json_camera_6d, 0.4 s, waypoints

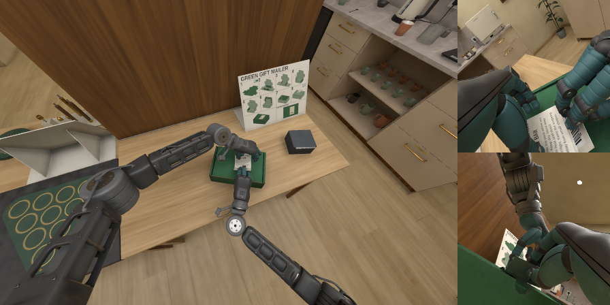R 61 78 676, 18 -55 82, 11 -81 -57, 0, tips 15 43 123, 24 50 125, 9 54 125, -10 43 56. L 91 29 708, 13 47 87, -99 9 9, 53, tips 5 -4 123, 24 -72 125, 6 -72 125, -10 -40 66. Base. Head 0 60. Camera 1505, 0 -50 -87
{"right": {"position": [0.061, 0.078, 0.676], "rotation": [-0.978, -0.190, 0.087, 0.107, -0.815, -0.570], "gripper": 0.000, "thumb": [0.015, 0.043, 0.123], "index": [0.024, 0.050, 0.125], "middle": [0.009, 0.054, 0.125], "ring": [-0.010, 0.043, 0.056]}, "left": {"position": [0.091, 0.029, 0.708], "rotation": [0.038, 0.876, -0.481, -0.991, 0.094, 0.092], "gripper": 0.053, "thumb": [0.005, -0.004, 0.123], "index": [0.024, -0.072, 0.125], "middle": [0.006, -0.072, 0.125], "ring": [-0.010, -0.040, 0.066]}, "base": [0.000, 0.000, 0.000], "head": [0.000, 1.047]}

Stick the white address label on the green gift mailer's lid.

{"right": {"position": [0.061, 0.079, 0.677], "rotation": [-0.978, -0.189, 0.086, 0.108, -0.815, -0.570], "gripper": 0.000, "thumb": [0.019, 0.067, 0.112], "index": [0.019, 0.033, 0.115], "middle": [0.005, 0.041, 0.117], "ring": [-0.010, 0.043, 0.056]}, "left": {"position": [0.092, 0.043, 0.715], "rotation": [0.039, 0.866, -0.498, -0.989, 0.106, 0.107], "gripper": 0.030, "thumb": [0.027, -0.028, 0.124], "index": [0.024, -0.072, 0.125], "middle": [0.006, -0.072, 0.125], "ring": [-0.009, -0.040, 0.066]}, "base": [0.000, 0.000, 0.000], "head": [-0.002, 1.047]}
